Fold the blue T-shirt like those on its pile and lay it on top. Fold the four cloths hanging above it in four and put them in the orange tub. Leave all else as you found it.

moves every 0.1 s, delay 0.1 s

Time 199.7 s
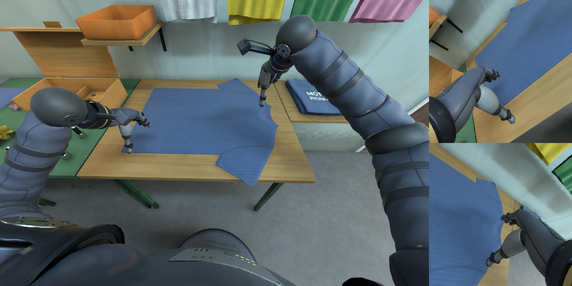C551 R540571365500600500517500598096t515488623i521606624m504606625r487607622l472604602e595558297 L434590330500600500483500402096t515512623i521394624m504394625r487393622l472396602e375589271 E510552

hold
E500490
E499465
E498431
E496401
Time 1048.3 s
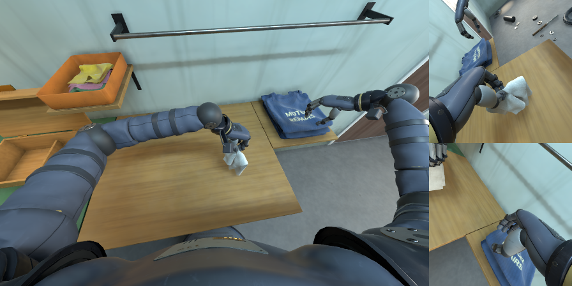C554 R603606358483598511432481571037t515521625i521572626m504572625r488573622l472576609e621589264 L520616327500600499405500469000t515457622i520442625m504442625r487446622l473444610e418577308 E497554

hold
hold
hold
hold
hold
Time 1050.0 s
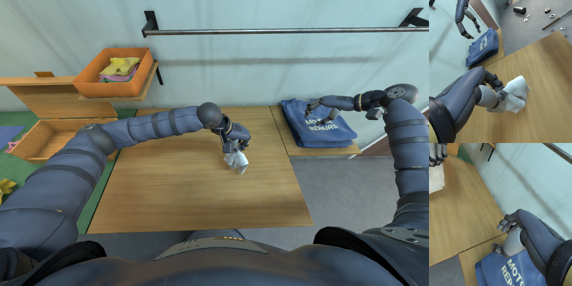C554 R603606358483598511432481571037t515521625i521572626m504572625r488573622l472576609e621589265 L520616327500600500405500469000t515457622i520442625m504442625r487446622l473444610e418577309 E497554

hold
hold
hold
hold
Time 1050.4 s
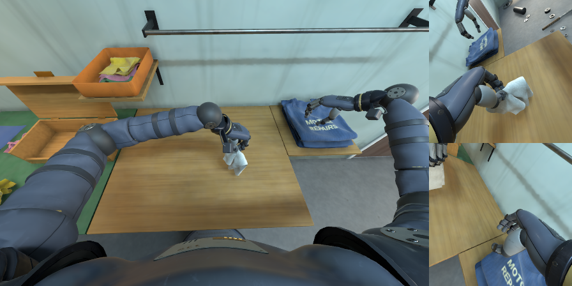C554 R603606358483598511432481571037t515521625i521572626m504572625r488573622l472576609e621589264 L520616327500600500405500469000t515457622i520442625m504442625r487446622l473444610e418577309 E497554

L493498503500499500500
L485495506500497500500
L477492509500495500500
L472490511500493500500
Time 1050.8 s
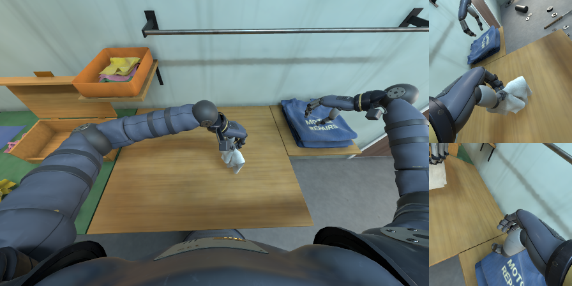C554 R603606358483598511432481571037t515521625i521572626m504572625r488573622l472576609e621589264 L515614329500600499406500465000t515457622i520442625m504442625r487446622l473444610e414576307 E497554

L469489512500493500500
L469488511500493500500
L469487511500493500500
L470486511500492500500
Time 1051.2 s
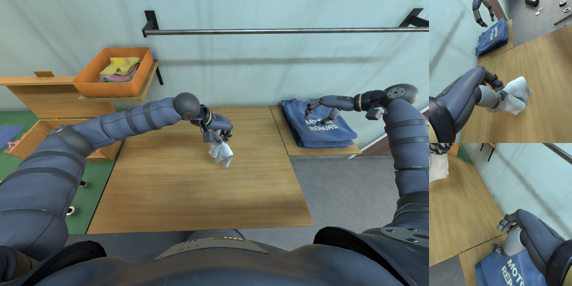C554 R603606358483598511432481571037t515521625i521572626m504572625r488573622l472576609e622589264 L503610334500600500410500456000t514457622i520442625m504442625r487446622l473444610e406574304 E497554

L470486510500492500500
L470485509500493500500
L469484508500493501500
L469484508500492501500
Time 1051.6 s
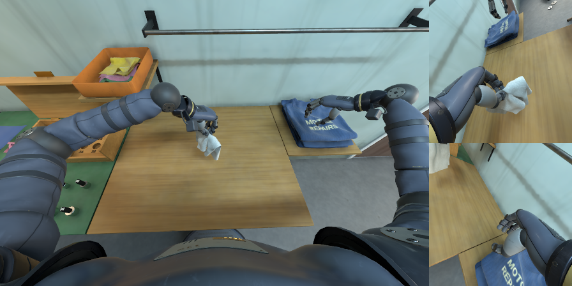C554 R603606358483598511432481571037t515521625i521572626m504572625r488573622l472576609e621589264 L490604338500600500416500446000t514457622i520442625m504441625r487446622l473444610e396570300 E497554

L470483506500492500500e480486488
L471482505500492500500
L471481504500492500500
L471480503500493500500
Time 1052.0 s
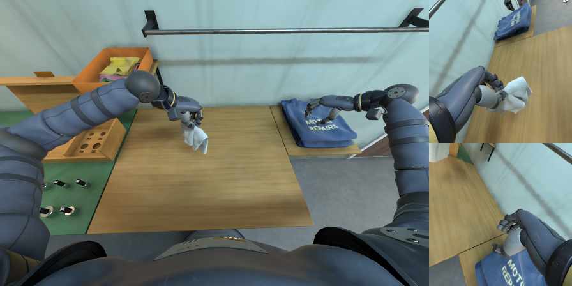C554 R603606358483598511432481571037t515521625i521572626m504572625r488573622l472576609e622589264 L475595341500600500424500435000t514457622i520442625m504441625r487446622l473444610e385564293 E497554

L472479503500493500500
L473478503501493500500
L473477502501492500500
L474477502500492500500
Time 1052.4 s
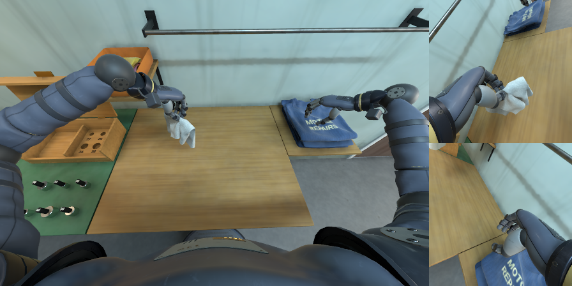C554 R603606358483598511432481571037t515521625i521572626m504572625r488573622l472576609e622589264 L465587342500600501430501428000t514457622i520442625m504441625r487446622l473444610e380560289 E497554

L474476502500493500500
L475476502500493500500
L475475502500493500500
L475475501500493499500
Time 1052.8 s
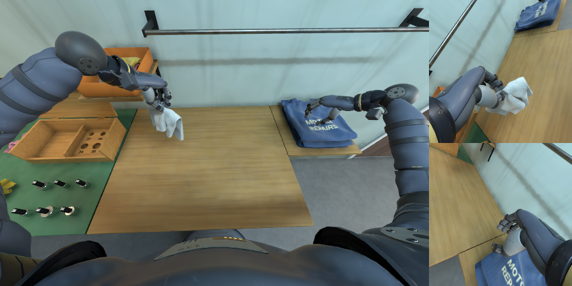C554 R603606358483598511432481571037t515521625i521572626m504572625r488573622l472576609e622589264 L454577343501600501439501421000t514457622i520442625m504441625r487446622l473444610e375556283 E497554

L474476502501492499500
L474476502501492500500
L475476502500492500500
L476476502500492500500e494488491
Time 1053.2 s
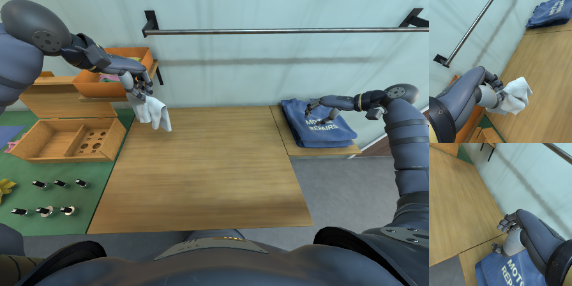C554 R603606358483598511432481571037t515521625i521572626m504572625r488573622l472576609e622589264 L443566344501600502448503414000t514457622i520442625m504441625r487446622l473444610e371552278 E497554

L475475503501492500500
L475475502501492500500
L476474502501492500500
L477474502501492500500
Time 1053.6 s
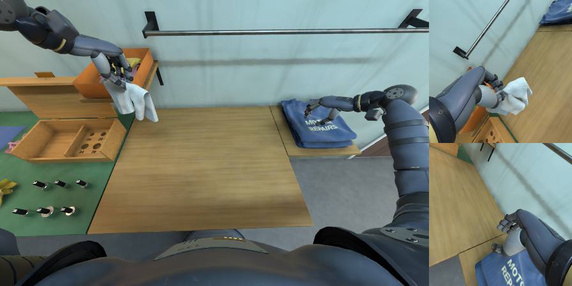C554 R603607358483598511432481571037t515521625i521572626m504572625r488573622l472576609e621589264 L432556345502600503459504409000t514457622i520442625m504441625r487446622l473444610e369548274 E497554

L477474502501492500500
L476474503501491500500
L476475503501491500500
L476475504502491500500
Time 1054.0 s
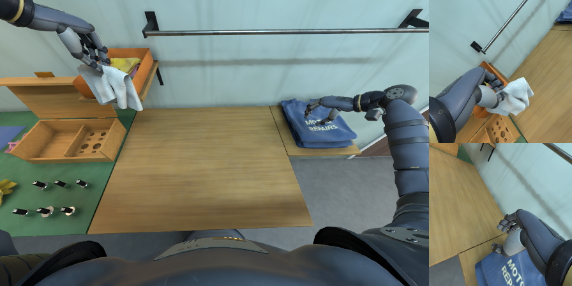C554 R603607358483598511432481571037t515521625i521572626m504572625r488573622l472576609e621589264 L420543346501600505473506404000t514457622i520442625m504441625r487446622l473444610e368543273 E497554

L474477506502491500500
L474479508501491500500
L475483514501492500500
L477487520502493500500
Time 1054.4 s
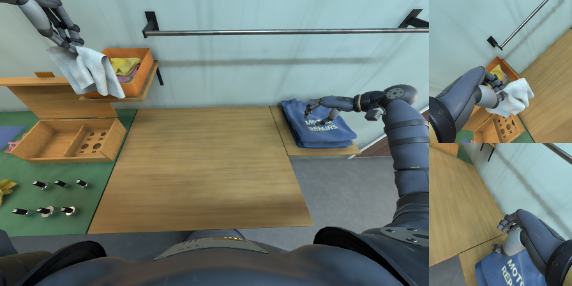C554 R603607358483598511432481571037t515521625i521572626m504572625r488573622l472576609e621589264 L411535349501600507484508402000t514457622i520442625m504441625r487446622l473444610e369541273 E497554

L481491523502494500500
L486494521501495500500e506493508
L491496517501497501500
L493497512501498501500
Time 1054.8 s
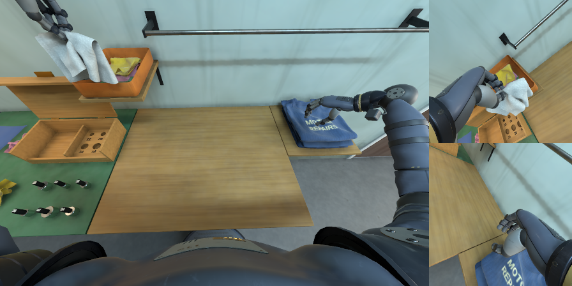C554 R603607358483598511432481571037t515521625i521572626m504572625r488573622l472576609e622589264 L403531359501600509492509401000t514457622i520442625m504441625r487446622l473444610e371538277 E497554

hold
L499500501
hold
hold
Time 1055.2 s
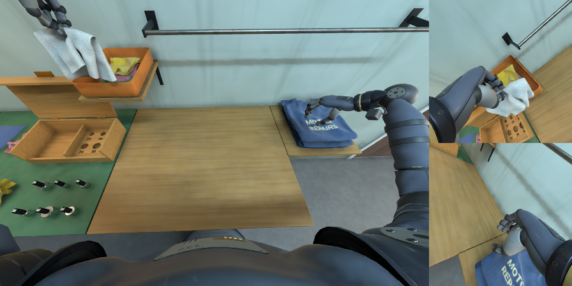C554 R603606358483598511432481571037t515521625i521572626m504572625r488573622l472576609e622589264 L402530361500600510493510401000t514457622i520442625m504441625r487446622l473444610e372537278 E497554

hold
hold
hold
hold
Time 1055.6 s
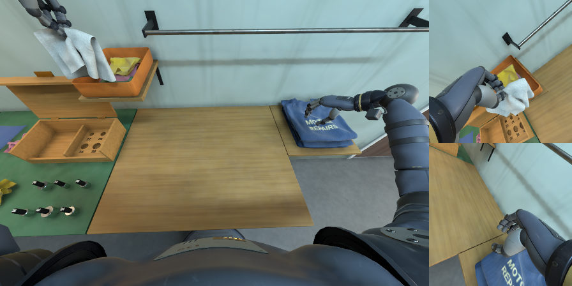C554 R603606358483598511432481571037t515521625i521572626m504572625r488573622l472576609e622589264 L402531361500600510493510401000t514457622i520442625m504441625r487446622l473444610e372537278 E497554

hold
hold
hold
hold
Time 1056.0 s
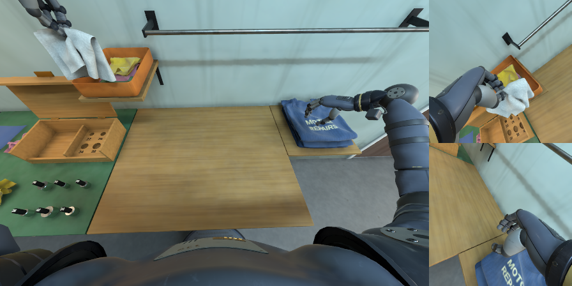C554 R603606358483598511432481571037t515521625i521572626m504572625r488573622l472576609e622589264 L402531361500600510493510401000t514457622i520442625m504441625r487446622l473444610e372537278 E497554

hold
hold
L499500503
L499500507499499500500
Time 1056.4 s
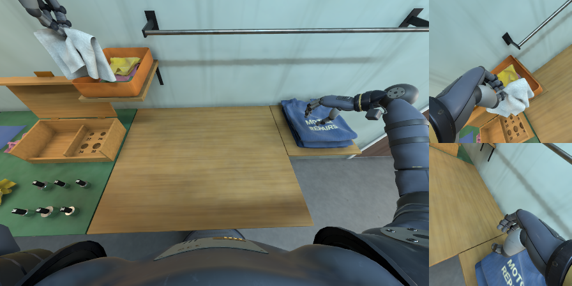C554 R603606358483598511432481571037t515521625i521572626m504572625r488573622l472576609e622589264 L402531361500600510493510401000t514457622i520442625m504441625r487446622l473444610e372537278 E497554

L499500512
L499500516498500500500
L499501517498500500500
L499501517498499500500
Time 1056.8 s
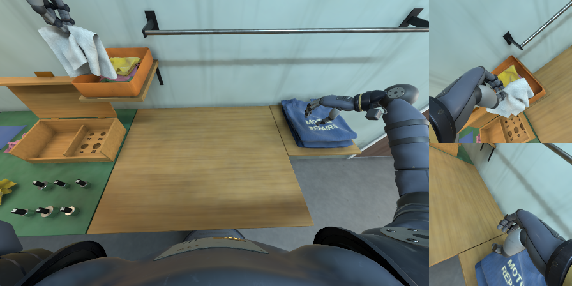C554 R603606358483598511432481571037t515521625i521572626m504572625r488573622l472576609e622589264 L401531367500600507494507400000t514457622i520442625m504441625r487446622l473444610e376535283 E497554

L498501516498499500500
L498501516497499500500
L498503516496499500500
L498505515496499501500
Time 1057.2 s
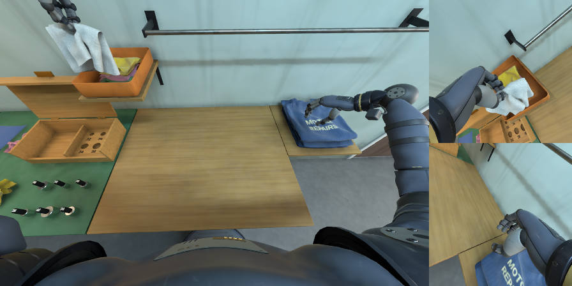C554 R603606358483598511432481571037t515521625i521572626m504572625r488573622l472576609e622589264 L400531374500600503495503400000t514457622i520442625m504441625r487446622l473444610e380534288 E497554

L498508514496498501500
L498511512496498500500
L499513510496498500500
L499514508497499500500
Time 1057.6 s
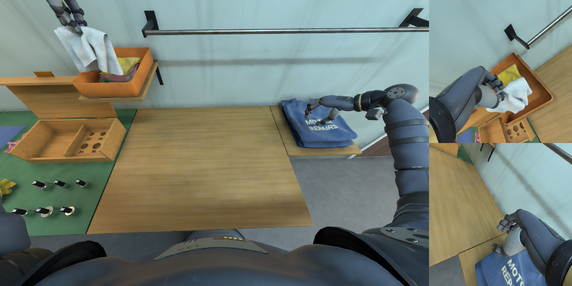C554 R603606358483598511432481571037t515521625i521572626m504572625r488573622l472576609e621589264 L399535379500600496498496400000t514457622i520442625m504441625r487446622l473444610e385532293 E497554

L499514508
L499514508
L500514508
L500514508
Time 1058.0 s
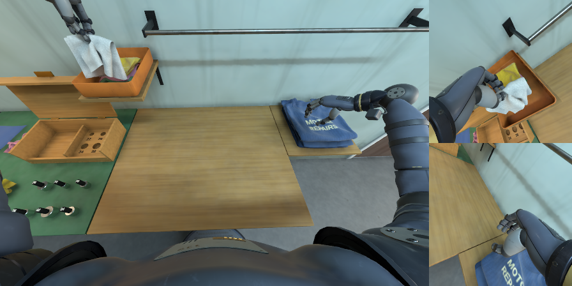C554 R603606358483598511432481571037t515521625i521572626m504572625r488573622l472576609e622589264 L399541383500600494498494400000t514457622i520442625m504441625r487446622l473444610e387534295 E497554

L500511510
L500507513501500500500
L499505515502501500500
L499504515
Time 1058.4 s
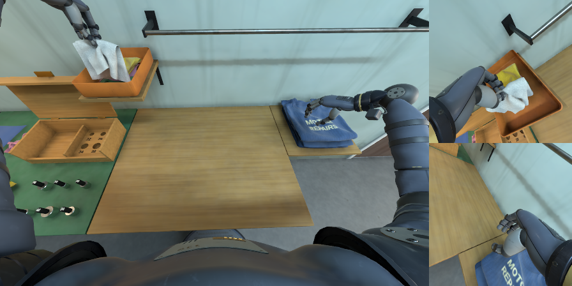C554 R603606358483598511432481571037t515521625i521572626m504572625r488573622l472576609e622589264 L399546389500600496498496400000t514457622i520442625m504441625r487446622l473444610e390535298 E497554

L499505515502501500500
L500505515503502501500
L500505513
L500504511502502500500
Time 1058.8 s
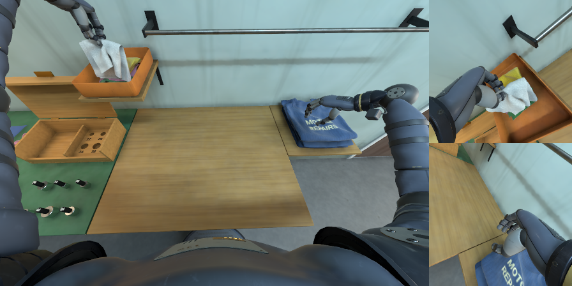C554 R603606358483598511432481571037t515521625i521572626m504572625r488573622l472576609e622589264 L399548394499600498496498400000t514457622i520442625m504441625r487446622l473444610e393535300 E497554

L500503508
L500503505501501500500
hold
hold
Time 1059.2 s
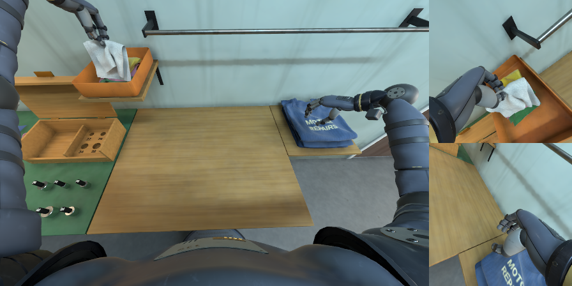C554 R603606358483598511432481571037t515521625i521572626m504572625r488573622l472576609e622589264 L399550398500600500494500400000t514457622i520442625m504441625r487446622l473444610e396535302 E497554

L500499500
hold
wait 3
L500502502501500500500
L499504505501501500500
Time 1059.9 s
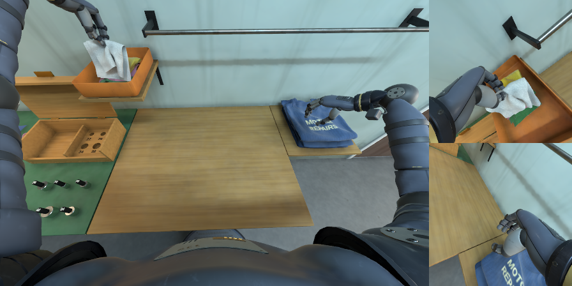C554 R603606358483598511432481571037t515521625i521572626m504572625r488573622l472576609e622589264 L399550398500600500494500400000t514457622i520442625m504441625r487446622l473444610e396535302 E497554

L499507508502501500500
L500509511503501499500
L500510512503501499500
L500510511503501500500
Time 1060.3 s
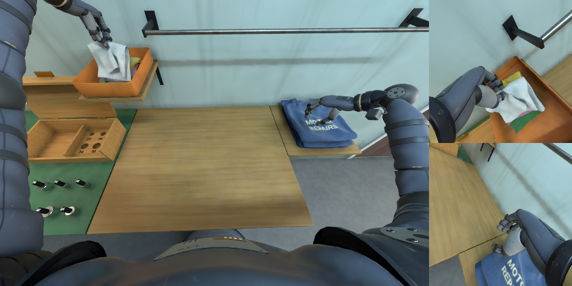C554 R603606358483598511432481571037t515521625i521572626m504572625r488573622l472576609e622589264 L399553403501600504492504400000t514457622i520442625m504441625r487446622l473444610e398537304 E497554

L499511511
L499511510503500500500
L500511510503500500500
L499512510503500500500
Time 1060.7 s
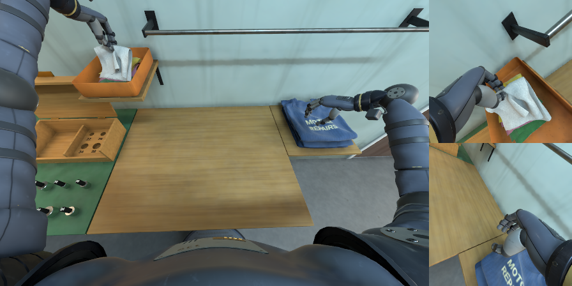C554 R603606358483598511432481571037t515521625i521572626m504572625r488573622l472576609e621589264 L399558407500600507492507401000t514457622i520442625m504441625r487446622l473444610e400538305 E497554

L499512510503500500500
L499512509504500500500
L500513508504500499500
L500514507504500499500i500509497
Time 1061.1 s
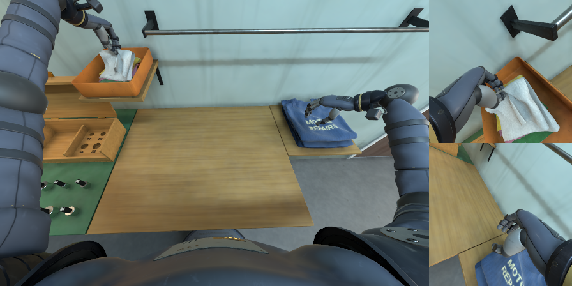C554 R603606358483598511432481571037t515521625i521572626m504572625r488573622l472576609e621589264 L398563411501599512492512401000t514457622i520442625m504441625r487446622l473444610e401541306 E497554

L499512505503500500500e495505498
L499511504502500500500e497505498
L500508503502500500500l500501500e498505500
L501506502
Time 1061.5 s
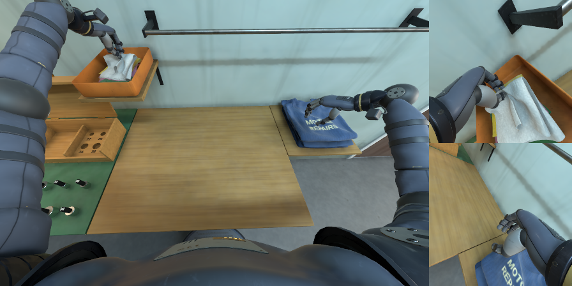C554 R603606358483598511432481571037t515521625i521572626m504572625r488573622l472576609e622589264 L398568414501599516492516402000t514457622i521442625m504441625r487446622l473444610e400544306 E497554

L500502500
hold
hold
hold
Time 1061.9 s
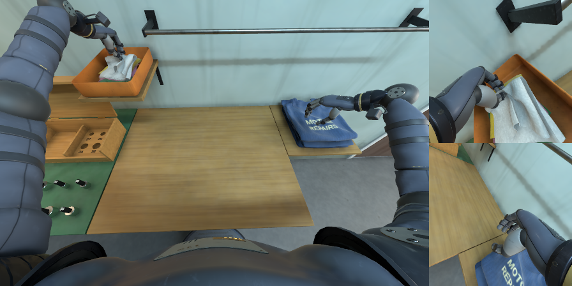C554 R603606358483598511432481571037t515521625i521572626m504572625r488573622l472576609e622589264 L398569414501599517492517402000t514457622i521442625m504441625r487446622l473445610e400545306 E497554

L500500501
Lt502495498i499505498m500502499r500499500l499497500
L500499502t501505501i500499500m500498500r500494500l500494500
Lt501511502i500496500m500496500r500492499l499492500
L500498501t501516502i500490500m500492500r501491499l499489500
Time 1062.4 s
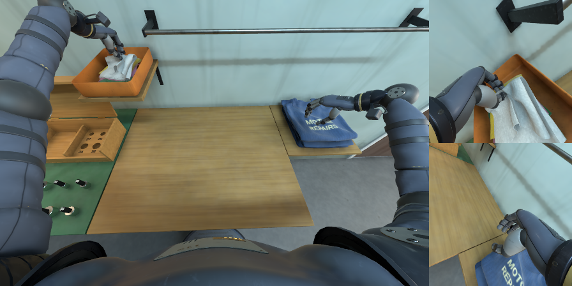C554 R603606358483598511432481571037t515521625i521572626m504572625r488573622l472576609e622589264 L398569414501599516491516402003t515460622i521442625m504441625r487442622l472441610e401544306 E497554

L500498501t500510502i500494501m500496501r500495500l500494500
Lt500509501i500492501m500493501r500492500l501492500
L500499501i500496500
hold
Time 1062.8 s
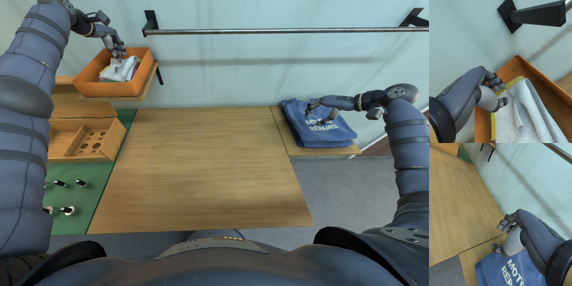C554 R603606358483598511432481571037t515521625i521572626m504572625r488573622l472576609e622589264 L398568415501599517492517402023t515473625i521434626m504434625r487435622l472432610e402544307 E497554

hold
hold
hold
L500497501t500502499i500498500m500499499r500498500l500498500
L500492501i500497500m500498499r500497500l500497500
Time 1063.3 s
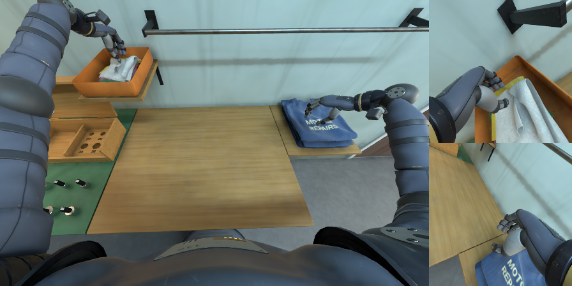C554 R603606358483598511432481571037t515521625i521572626m504572625r488573622l472576609e622589264 L398568415501599516492516402030t515476625i521431625m504430625r487430621l473428610e403543307 E497554

L500487499t500502500m500498500
L499484496500501500500t500502500m500498500
L499484493
L498485490500502500500m500499500
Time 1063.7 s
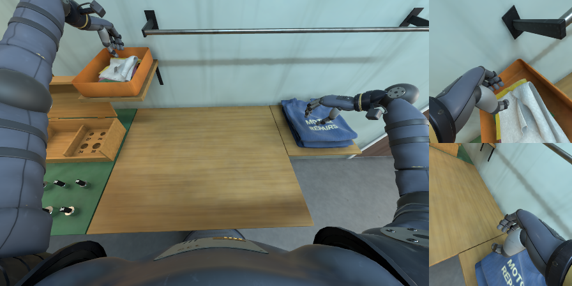C554 R603606358483598511432481571037t515521625i521572626m504572625r488573622l472576609e621589264 L398562414501599517491517402035t515478624i521428625m504428625r487427621l473426610e403541307 E497554

L498486488500503500500
L499487487500503500500
L499489488500503500500
L499492489500503499500
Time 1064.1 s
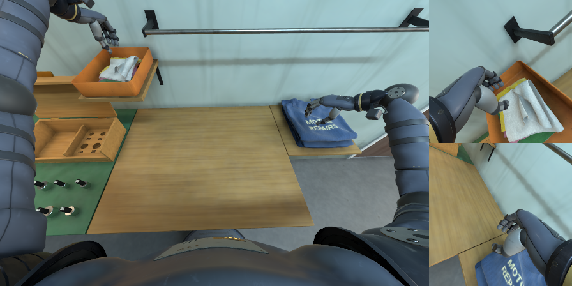C554 R603606358483598511432481571037t515521625i521572626m504572625r488573622l472576609e622589264 L398556409502599517486517402036t515479624i521428625m504428625r487427621l473426610e397540303 E497554

L499494491
L499497493500501500500
hold
L500500499
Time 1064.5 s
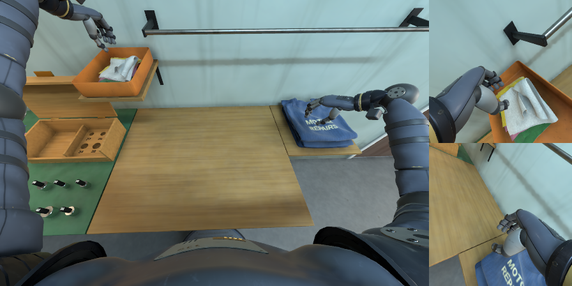C554 R603606358483598511432481571037t515521625i521572626m504572625r488573622l472576609e622589264 L397555406502599517484517403036t515479624i521428625m504428625r487427621l473426610e394541302 E497554

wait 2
Lt500501501i500498501m500501500
Lt500508502i499490502m500508496r500505498l500501499
Lt500519502i497478502m501521479r501519487l503514496
Lt500528499i495473498m502527461r502530468l506530481
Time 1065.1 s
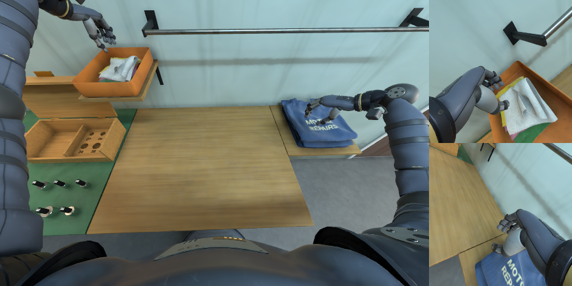C554 R603606358483598511432481571037t515521625i521572626m504572625r488573622l472576609e622589264 L397555406503599517484517403039t515481625i521425626m504430624r487428621l473426609e394541301 E497554

Lt500525497i495478496m502519457r503526454l506532463
Lm501507472r501512461l502520457
Lr501502478l501505471
Lm500500496l501500490
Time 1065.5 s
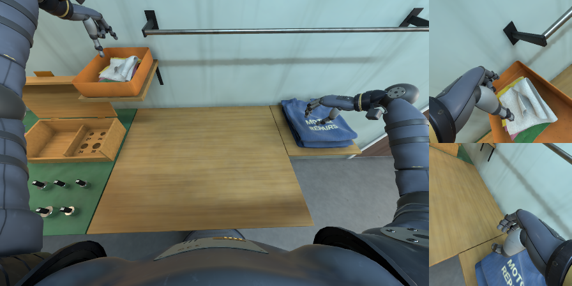C554 R603606358483598511432481571037t515521625i521572626m504572625r488573622l472576609e622589264 L397555406503599517484517403068t515510624i515397625m506457578r490460575l478462573e394541301 E497554

Ll501500498
L500500499500502501500t500498501i500502501r500500498l500499498
L499500497500504502500t500492502i500508502m500500498r500500497l500499497
L499500495500507504500t500496501i500504501m500499500r500500499
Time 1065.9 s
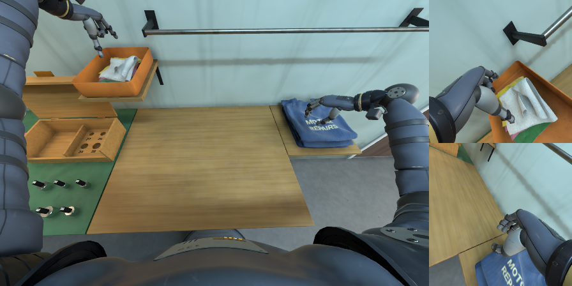C554 R603606358483598511432481571037t515521625i521572626m504572625r488573622l472576609e622589264 L397555406502599517483517403071t514512623i515395624m506457574r490460567l479462561e394541301 E497554

L499500493500510505500i500503501m500500501
L500500492500512506500t501495501i500506501m500501500r500499500l500500499
L500500491500512507500t501498500i500504500m500501500r500500501l501500500
L500500491501512507500t500497500i500503500
